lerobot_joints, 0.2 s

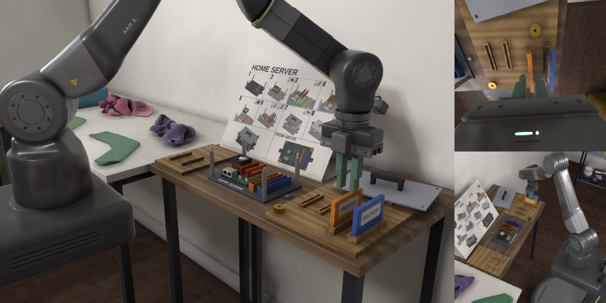R joints 28 54 72 0 54 -34, 541 -334 105, 0 0 -100, 9 -100 0, 19. Torso joints 485. Base. Camera -114 -820 446, 56 76 -32, 80 -60 -2
{"j1.pos": 28.3, "j2.pos": 53.8, "j3.pos": 71.9, "j4.pos": 0.0, "j5.pos": 54.4, "j6.pos": -33.7, "grip.pos": 17, "t1.pos": 484.9, "forward.pos": 0.0, "left.pos": 0.0, "turn_left.pos": 0.0}

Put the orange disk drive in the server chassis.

{"j1.pos": 28.4, "j2.pos": 55.2, "j3.pos": 72.0, "j4.pos": 0.0, "j5.pos": 52.8, "j6.pos": -33.8, "grip.pos": 17, "t1.pos": 484.8, "forward.pos": -0.1, "left.pos": 0.1, "turn_left.pos": 0.0}
